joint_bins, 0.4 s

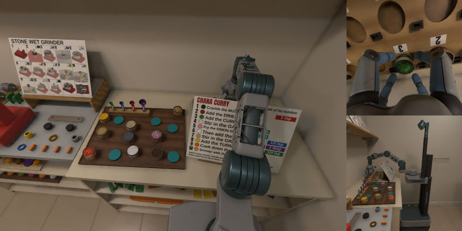R joints 8 0 50 62 4 58 -47, 764 -112 916, 16 -6 -99, 80 59 9, 67, tips 0 -43 158, 47 0 158, 0 43 157, -43 0 157. Torso joints 595. Base. Head 5 48. Camera 19 170 1566, 67 6 -74, 9 -100 0

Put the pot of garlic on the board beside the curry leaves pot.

116 121 98 155 128 132 141 107 128 128 128 125 128 128 128 128 128 128 128 128 128 128 128 128 128 128
